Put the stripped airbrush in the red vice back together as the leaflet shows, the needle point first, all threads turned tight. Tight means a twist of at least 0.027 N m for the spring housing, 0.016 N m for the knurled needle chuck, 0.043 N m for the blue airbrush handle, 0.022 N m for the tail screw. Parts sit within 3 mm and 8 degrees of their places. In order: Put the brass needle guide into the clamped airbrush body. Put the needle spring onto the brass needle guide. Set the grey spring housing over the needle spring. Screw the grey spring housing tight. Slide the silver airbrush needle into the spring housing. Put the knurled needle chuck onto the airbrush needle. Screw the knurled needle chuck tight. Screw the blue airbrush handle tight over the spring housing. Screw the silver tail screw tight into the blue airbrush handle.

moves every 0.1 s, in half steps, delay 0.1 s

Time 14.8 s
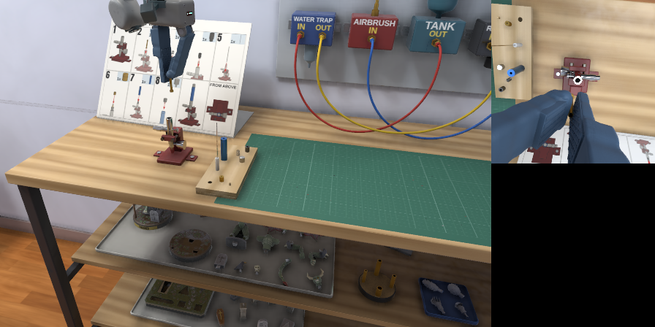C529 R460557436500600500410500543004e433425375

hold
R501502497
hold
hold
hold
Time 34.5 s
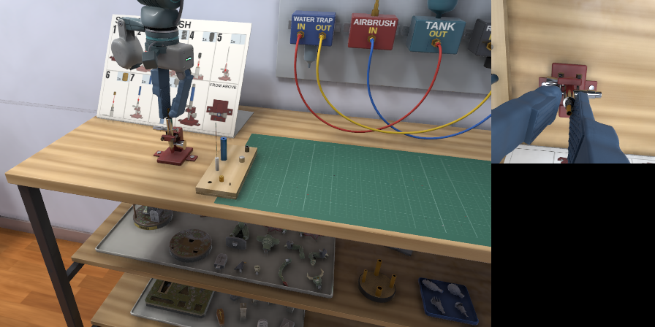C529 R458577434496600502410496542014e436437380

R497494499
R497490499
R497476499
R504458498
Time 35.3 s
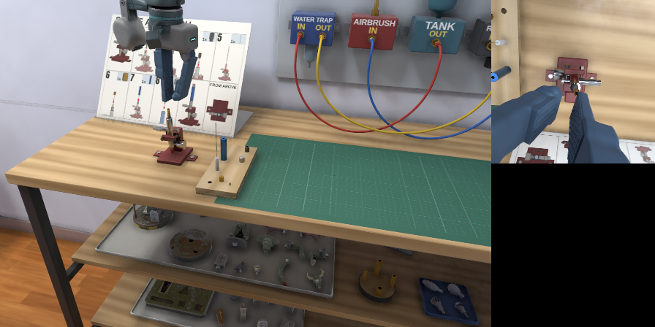C529 R463565435493600504409492541014e440432375

R597546504508498518500
R595546505508496518500
R592544505507496516500
R589544504507498516500
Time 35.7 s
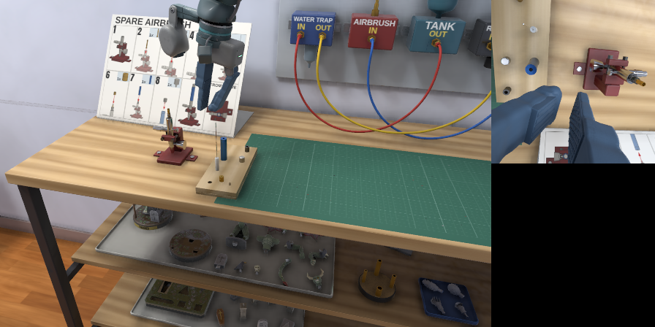C529 R483575437479598508410478538014e456451373

R583542506509498516500
R574542505508498514500
R556540505506500508500
R535538501504500505500
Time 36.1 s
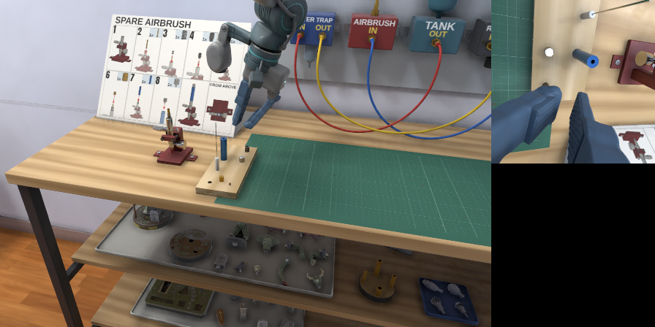C529 R501584438468594512413466536014e466477369

R515528500
R504518498
R500506500
hold
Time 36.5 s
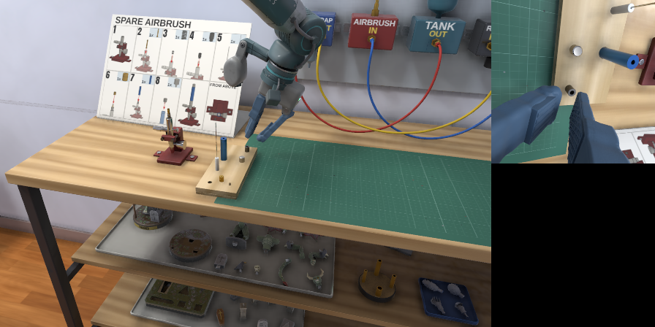C529 R504590438466593513414464535014e467487368

hold
hold
hold
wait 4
R494496496
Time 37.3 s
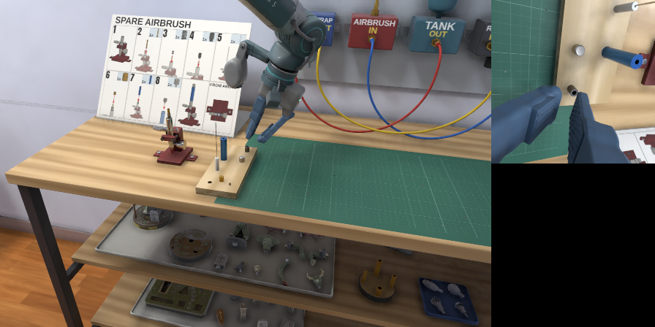C529 R505590439467593514414464535014e467487368

R492496497
hold
hold
hold
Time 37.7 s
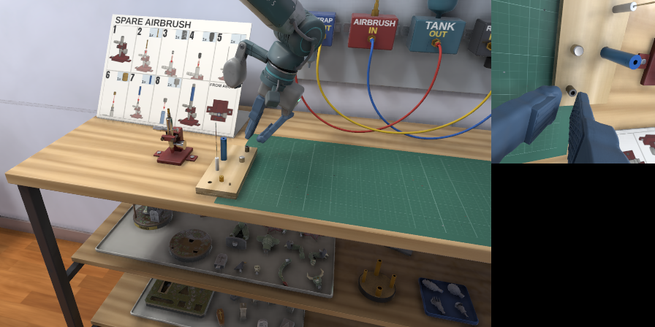C529 R504590439467593514413464535014e467486368

R487510501
R479522507
R475528508
R481526506
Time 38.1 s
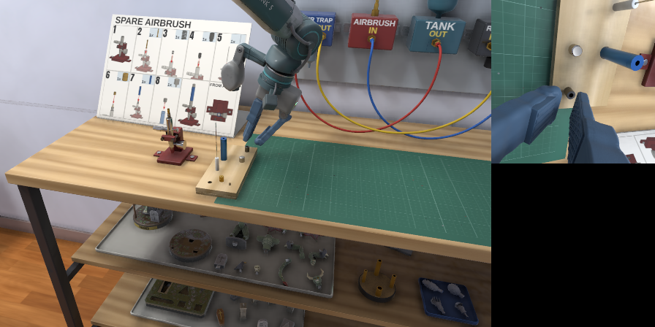C529 R502594440467593513414464535014e465490369

R486522502
R489516500
R492508497
R498502496
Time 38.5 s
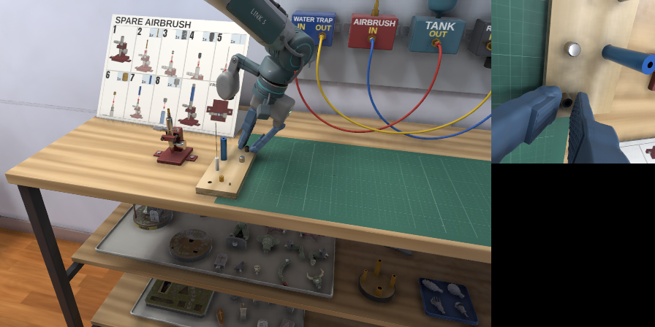C529 R500599441467593513414464535014e464494369

R500498496
R498502494
hold
hold
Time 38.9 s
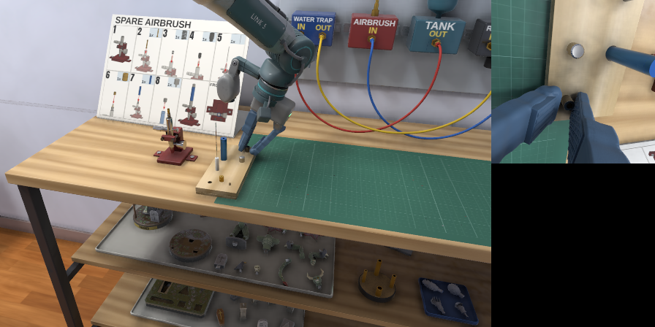C529 R501599440467593514413464535014e464496368

R494500496500500500494
hold
hold
hold
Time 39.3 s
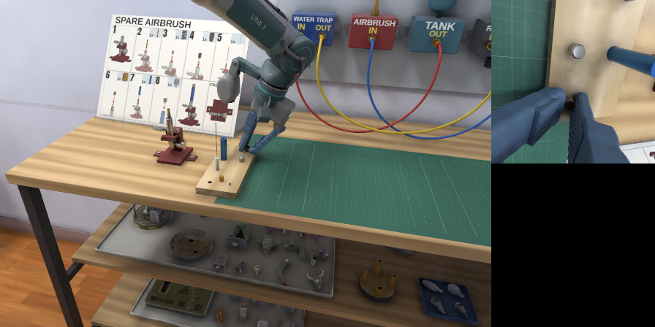C529 R501599440467593514413464535009e464496368

hold
hold
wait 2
R494490496
R494478496
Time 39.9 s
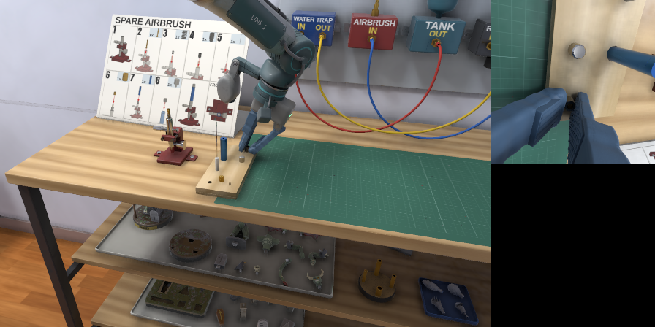C529 R500599440467593514414464535009e465495369

R495460498
R490444498
R471430497499498498500
R447420492499494498500
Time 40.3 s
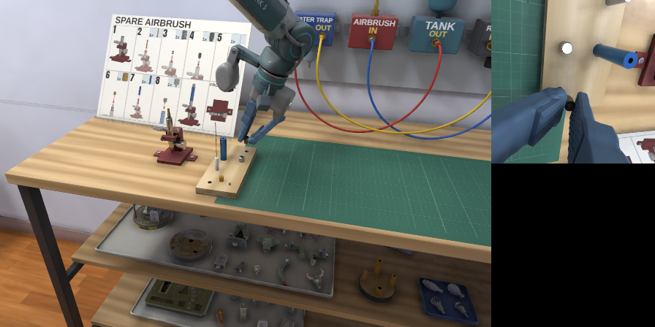C529 R498589440467593514413464535009e465479370

R426422487499492498500
R415430486497492499500
R409434485497492499500
R410434486497492499500
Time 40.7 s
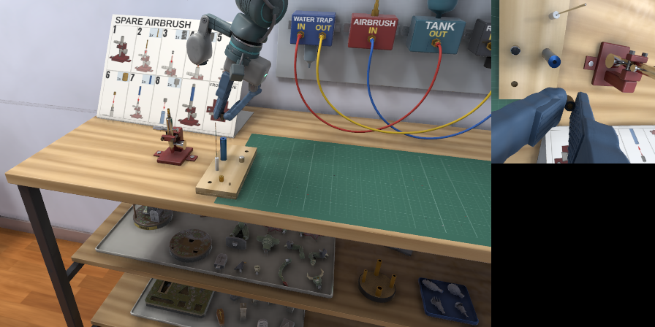C529 R482575438468594511411466530009e458452372

R413438488497492499500
R420444489498492501500
R432460490500492500500
R447478491500494500500
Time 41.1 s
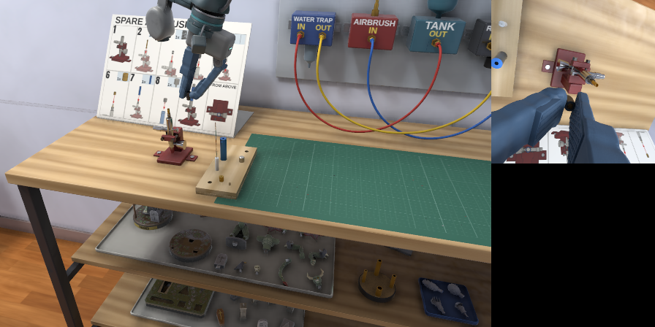C529 R466564435469595509409468526009e448436372

R465498494
R485510498
R495510497
hold
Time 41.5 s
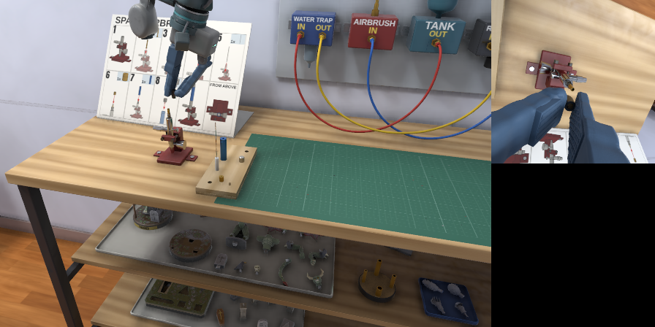C529 R461565435469595508409467525009e446435373

hold
hold
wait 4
R499498498
R502500499
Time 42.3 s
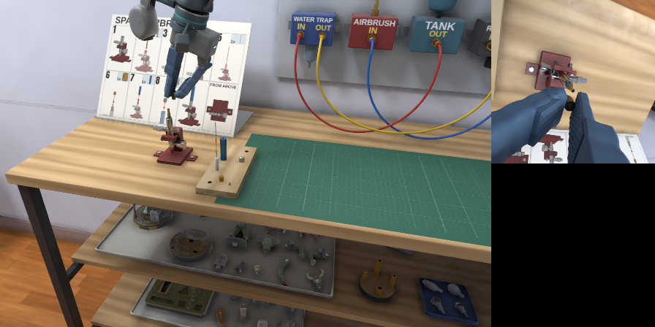C529 R461565434468594508409467525009e446435373

hold
hold
hold
R496500499496500499500
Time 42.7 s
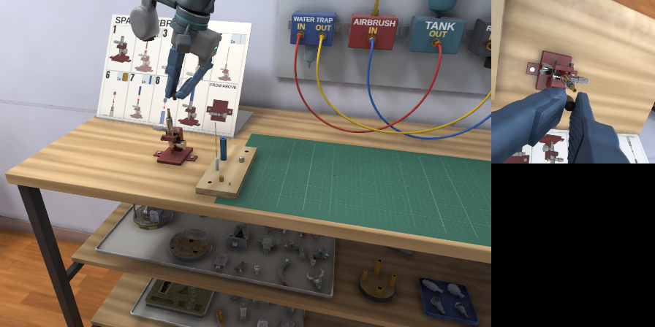C529 R462565435468594508409467525009e447435373

R494502500489500497500
R490506501482498497500
R486510502479498498500
R486512504476498496500
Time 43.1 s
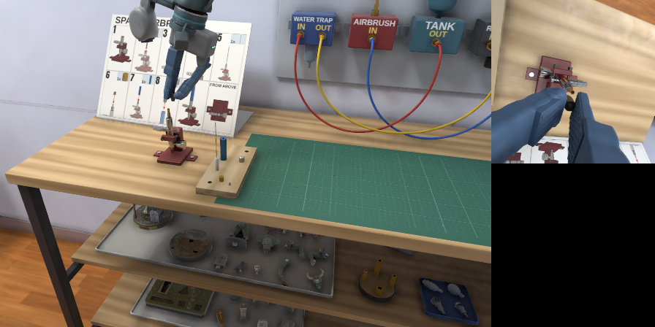C529 R460567435470595498408472527009e445440377

R486510502478500496500
R490506501482500496500
R494504500487500499500
R496506499494498500500
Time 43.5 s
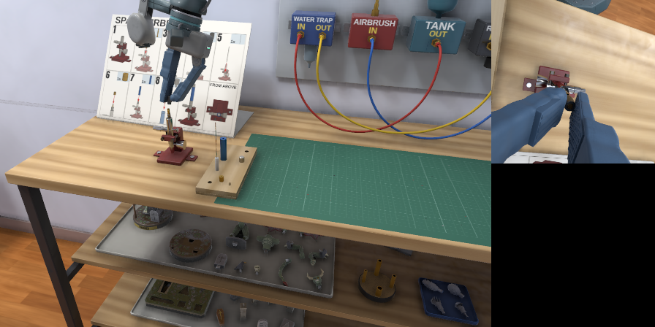C529 R458569436472595485407478530009e442446381

R496508499
R498502499500500500500
hold
R499498498
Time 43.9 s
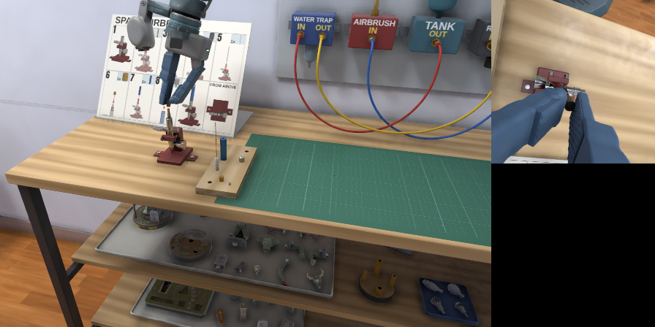C529 R458570436472595483407478530009e442448381

hold
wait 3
R499500496
hold
R499500498
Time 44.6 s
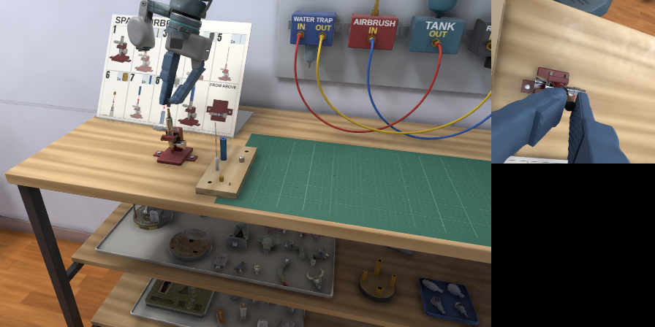C529 R458571436472595483407478530009e442448381

hold
hold
R499498498
R499500498
hold
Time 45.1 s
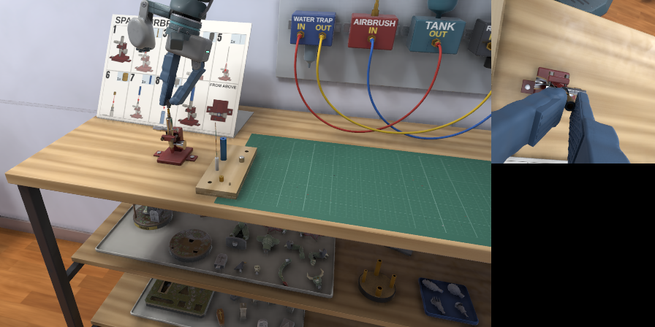C529 R458571436472595483407478530009e442448382

hold
R498498499
hold
R499498498
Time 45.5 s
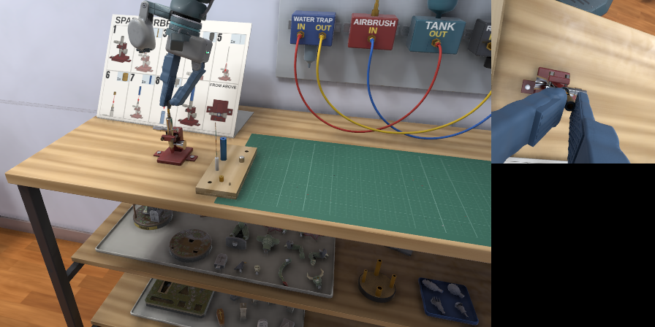C529 R458571436472595483407478530009e442449382

hold
hold
hold
hold
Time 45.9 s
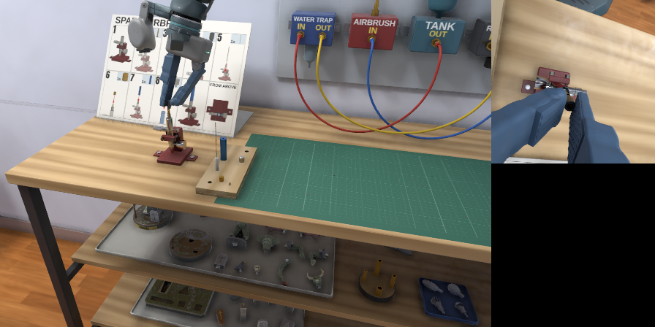C529 R458571436472595483407478530009e442449382

hold
R497498497
hold
R496498495
hold
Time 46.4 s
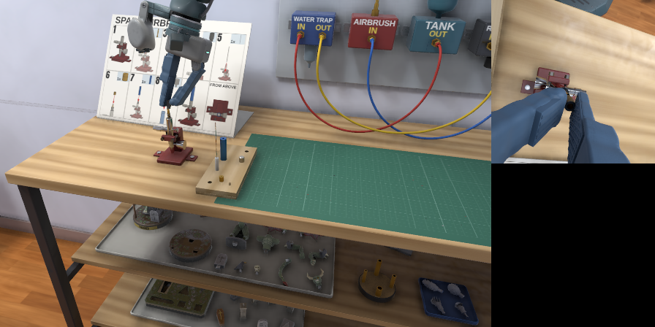C529 R458571436472595483407478530009e442448382

R498498494
R498498494
hold
R499498496502500499500
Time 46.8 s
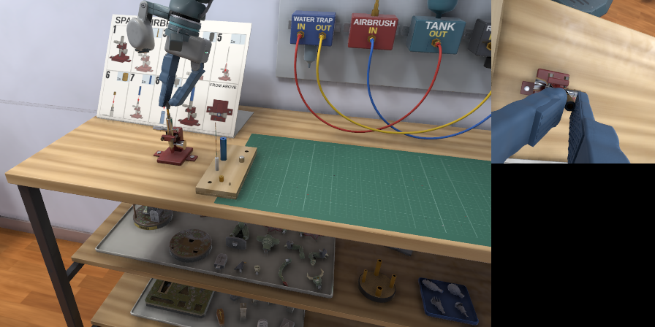C529 R457571435472595483407478530009e442448381

R499498498506500498500
R500498500515500496500
R500498500523500494500
R499496498526500497500
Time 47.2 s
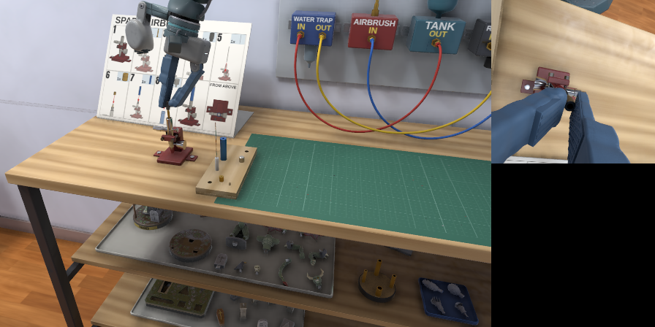C529 R457572435474596490407478529009e442443379

R499496498527500501500
R499496498524500498500
R499496498518500489500
R498498499507500486500
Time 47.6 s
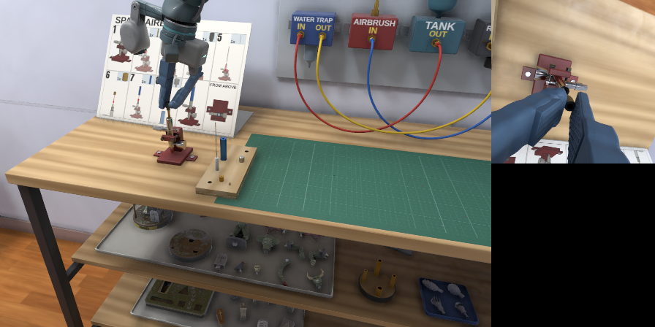C529 R458572435476597508406475524009e442435376

R498500499492500488500
R500500500487502497500
R498498501489502507500
R499498498497500511500
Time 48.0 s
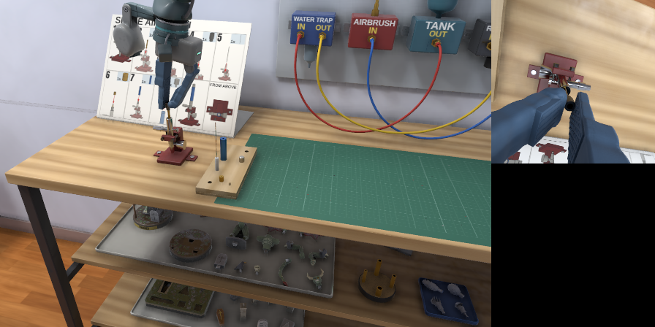C529 R457572436481598504405481526009e441437377

R499498496507500509500
R499500496509500502500
R499500496503500497500
R498504499
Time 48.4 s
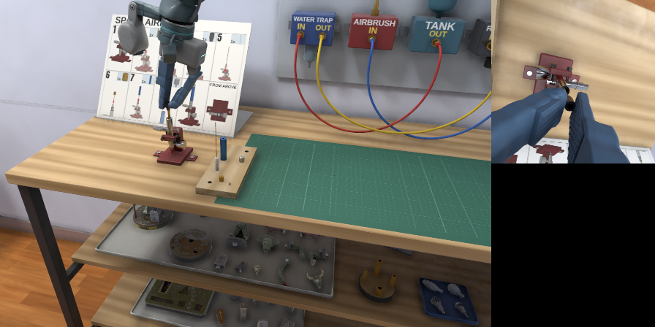C529 R458572435477597507406476525009e442436376

R498498499500500500500
hold
R499498498
hold
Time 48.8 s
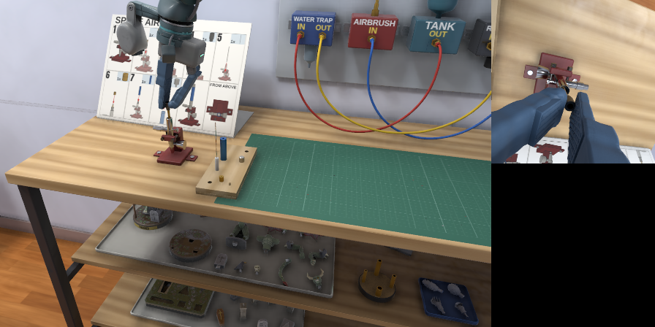C529 R457572435478597506406477525009e442436376

hold
hold
R499498498499500498500
R499496498
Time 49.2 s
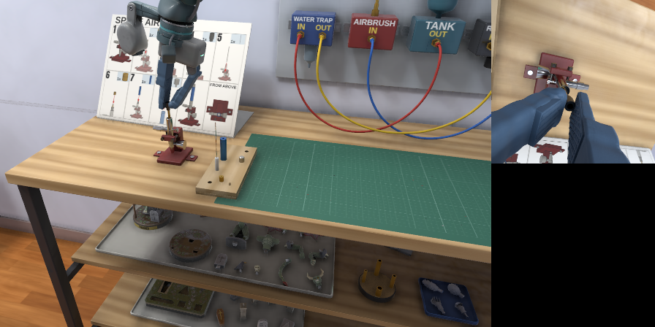C529 R458572435478597506406477525009e442436377

hold
hold
R498498499501498498500
R498504499
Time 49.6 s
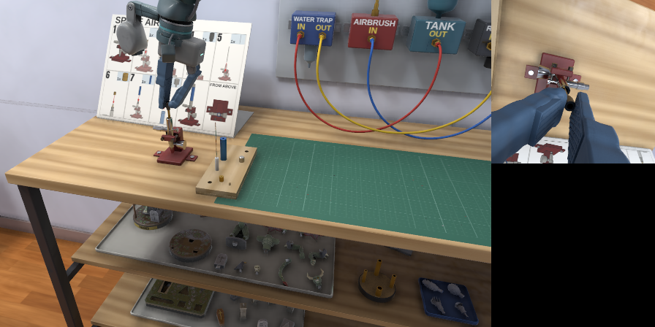C529 R458572435479598506406478525009e442436377

R498508499500500500500
R499508498
R499498498500500500500
hold
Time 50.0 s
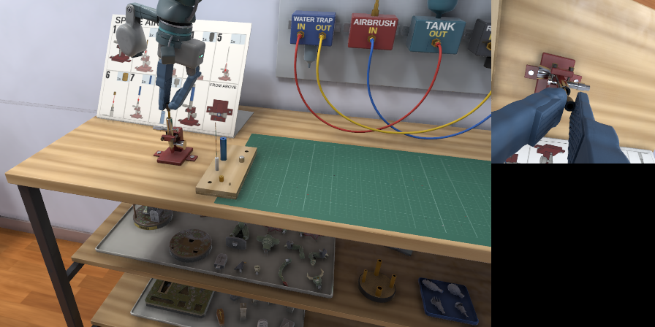C529 R458572435479598506406478525009e442437377

hold
hold
hold
hold
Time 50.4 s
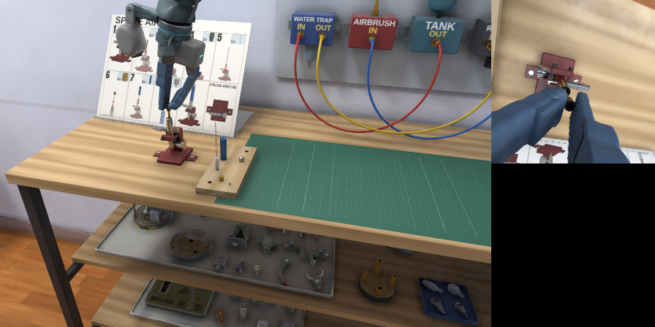C529 R457572435479598506406478524009e441436377

hold
R499496498
hold
R499496498496500499500
R499496498491500498500
R498498499489500499500
R499498498489500499500
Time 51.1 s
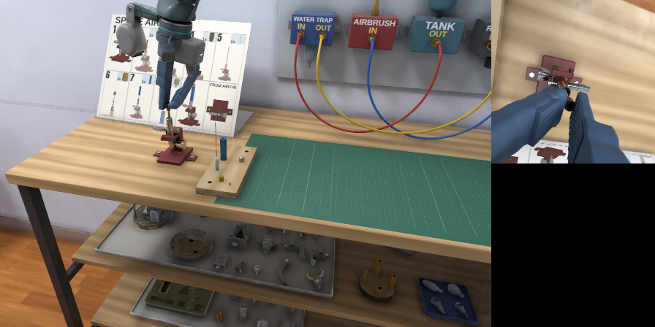C529 R457572435480598501405480526009e441438378

R499498496491500498500
hold
R499498496498500499500
R499498498
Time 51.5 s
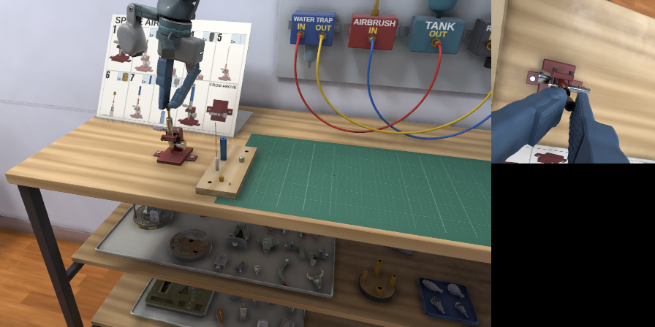C529 R457572435481598497405482526009e440439379

R499502498
R499506498
R499508498
R499508498
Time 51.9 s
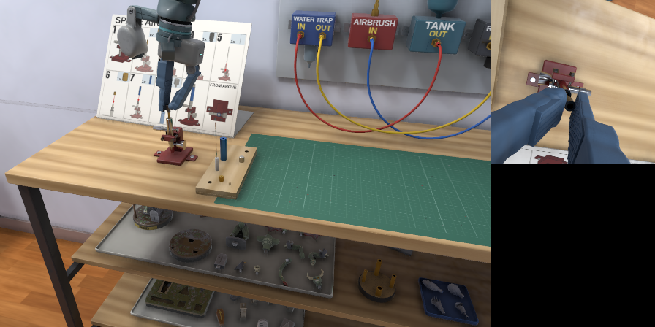C529 R458574435481598497405482526009e440440379

R499508498
R499508498
R500508500
R498508499
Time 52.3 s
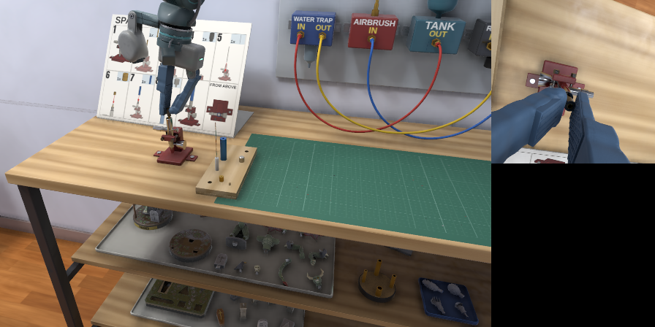C529 R458576435481598497405482526009e441442380

R498508499
R499506498
R499498498
hold
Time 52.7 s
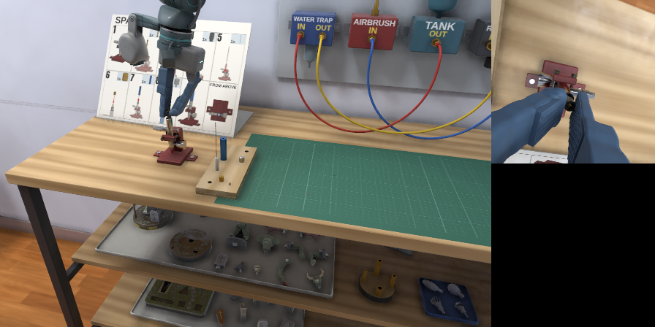C529 R458577435481598497405482526009e441443380

hold
hold
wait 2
R499498498500500500504
hold
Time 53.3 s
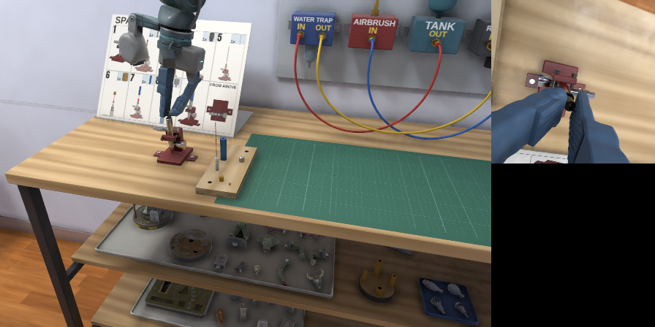C529 R458577435481598497405482526009e441443380

hold
hold
hold
R497496497
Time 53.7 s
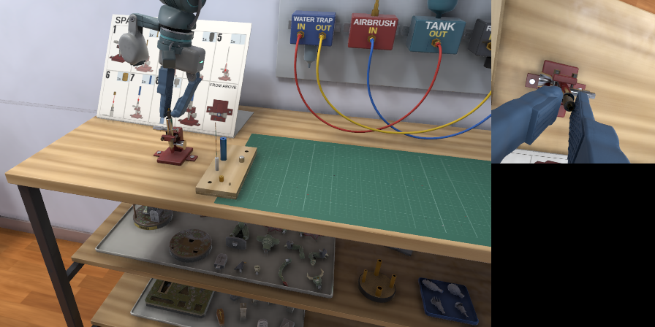C529 R458577435481598497405482526013e441443380

R495496497504500501500
R495496495513500501500
R494498491516500500500
R492500494
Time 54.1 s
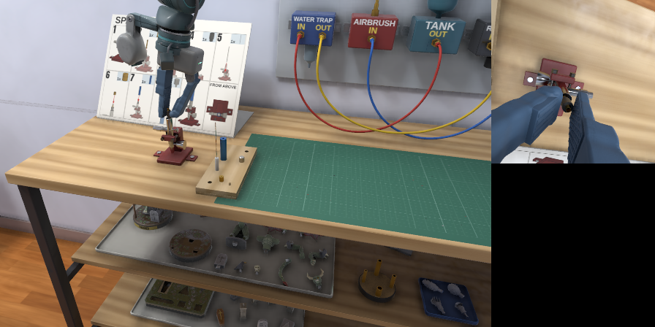C529 R457577434481598503405480525013e441439379

R490502494504500501500
R490502484
R493500473
R498498478500500500500
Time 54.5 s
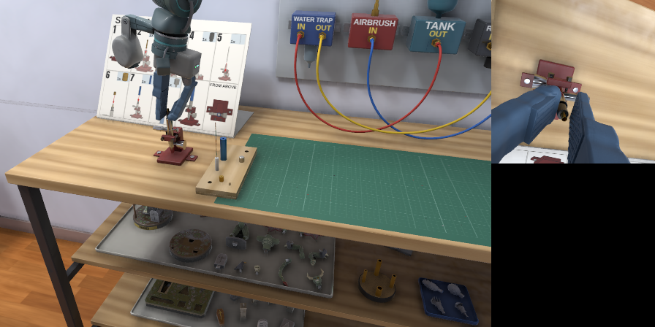C529 R456577432480598505405480525014e441438378

R507498496
R516498529
R514498546
R504498536
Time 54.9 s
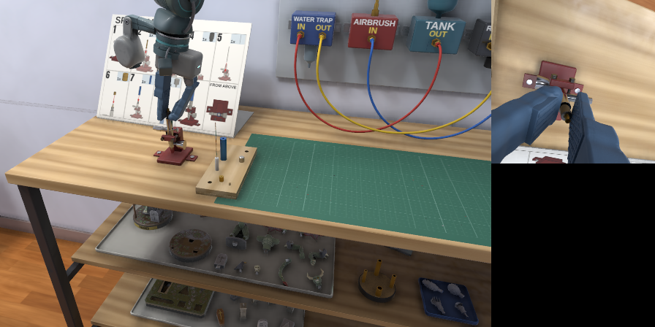C529 R457577436480598505405480525013e442441379

R491498506
R481498468
R482498449
R493498460
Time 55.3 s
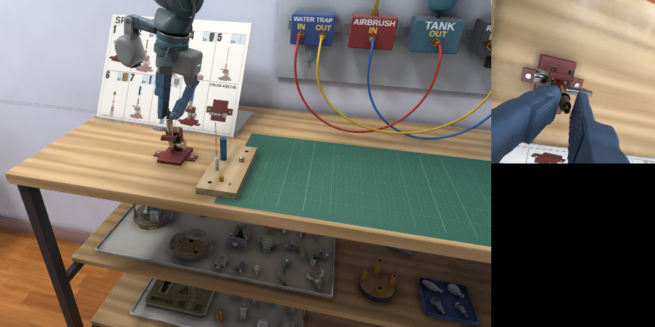C529 R456577433481598505405480525014e441438378

R506498490
R516498529
R514498546
R503498534
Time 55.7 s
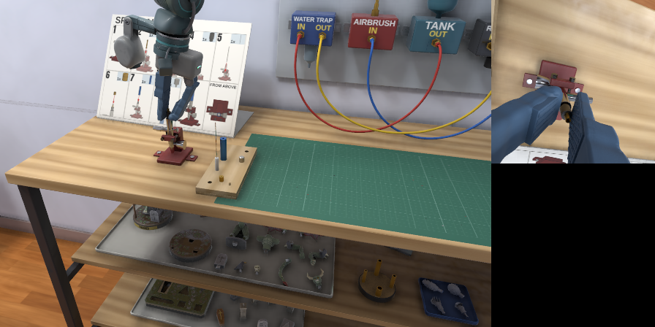C529 R457578436480598505405480525013e442441379

R489498505
R481498468
R484498448
R493498460
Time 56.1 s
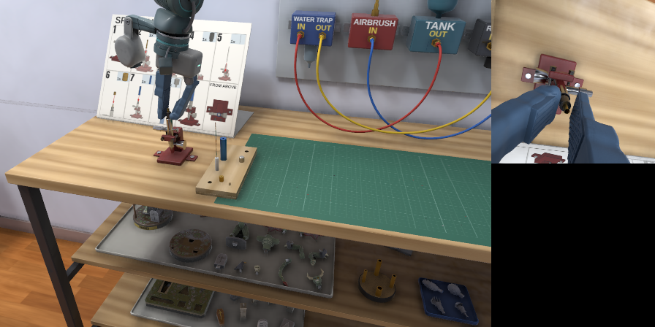C529 R456578433481598505405480525014e441438378

R506498490
R516498527
R514498546
R504498536
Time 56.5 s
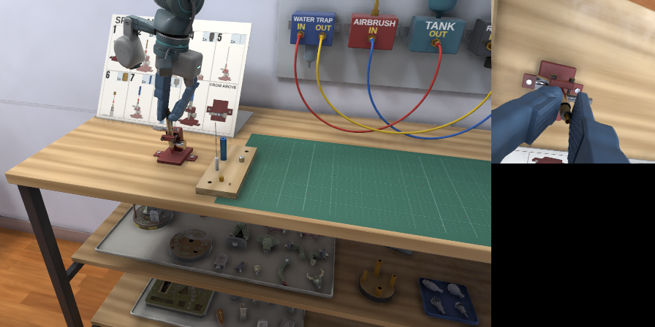C529 R457578436480598505405479525013e442441379

R491498505
R481496468
R484496448
R493498460
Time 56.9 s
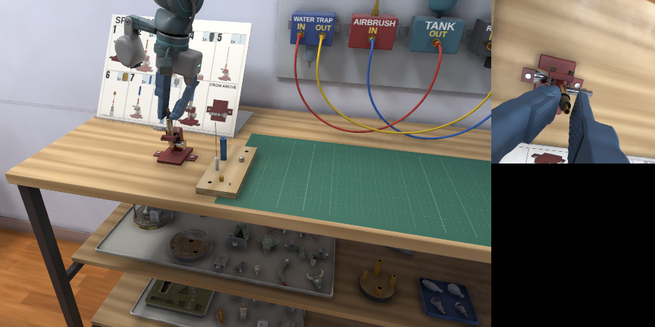C529 R456578433481598505405480525014e441438378

R506498490
R516498529
R514498546
R503498534
